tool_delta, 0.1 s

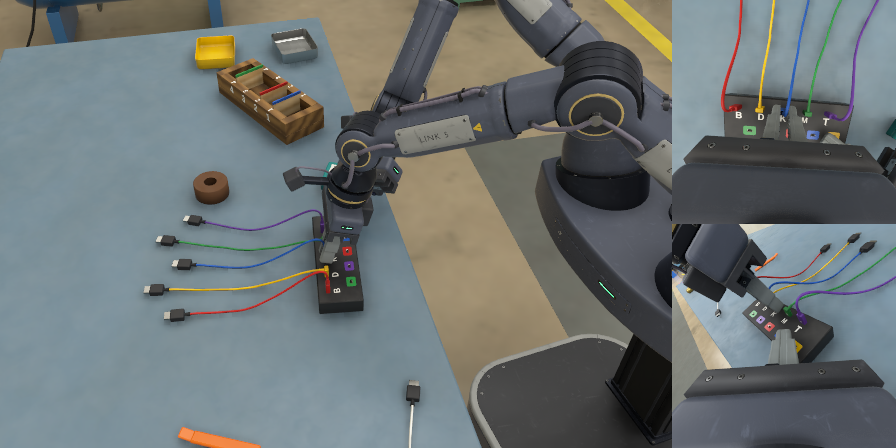R 6 793 856, -39 41 -82, -78 33 53, 0. L -26 788 779, -26 97 -2, -8 0 100, 10. Camera 1686, -1 68 73, 100 1 0

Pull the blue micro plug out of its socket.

R486506506498495502500 L502501495500500500490
